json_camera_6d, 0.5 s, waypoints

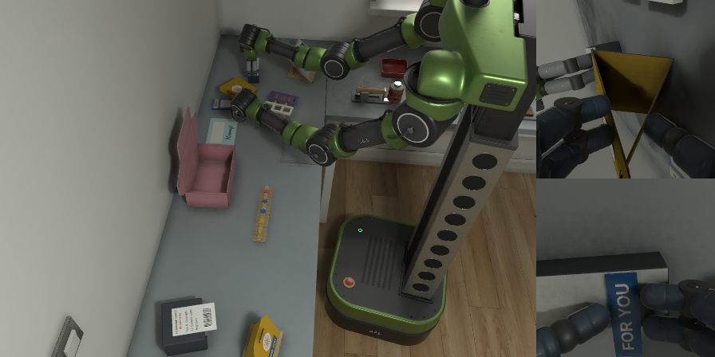R -64 -442 1998, 1 60 80, -1 80 -60, 19, tips 0 -19 129, 12 18 130, -12 18 130. L -92 -308 1856, 4 -50 87, -32 82 48, 20, tips 0 21 146, 12 -19 146, -12 -14 146. Base. Camera 1300, -1 -64 -77
{"right": {"position": [-0.064, -0.442, 1.998], "rotation": [1.000, 0.000, -0.010, -0.006, 0.802, -0.597], "gripper": 0.019, "thumb": [0.000, -0.019, 0.129], "index": [0.012, 0.018, 0.130], "middle": [-0.012, 0.018, 0.130]}, "left": {"position": [-0.092, -0.308, 1.856], "rotation": [0.947, 0.297, 0.124, -0.320, 0.816, 0.481], "gripper": 0.020, "thumb": [0.000, 0.021, 0.146], "index": [0.012, -0.019, 0.146], "middle": [-0.012, -0.014, 0.146]}, "base": [0.000, 0.000, 0.000]}

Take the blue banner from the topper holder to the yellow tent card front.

{"right": {"position": [-0.064, -0.441, 1.999], "rotation": [1.000, -0.001, -0.012, -0.006, 0.802, -0.598], "gripper": 0.005, "thumb": [0.000, -0.011, 0.129], "index": [0.012, 0.013, 0.130], "middle": [-0.012, 0.013, 0.130]}, "left": {"position": [-0.093, -0.308, 1.856], "rotation": [0.947, 0.297, 0.124, -0.320, 0.816, 0.481], "gripper": 0.006, "thumb": [0.000, 0.009, 0.142], "index": [0.012, -0.009, 0.142], "middle": [-0.012, -0.009, 0.144]}, "base": [0.000, 0.000, 0.000]}
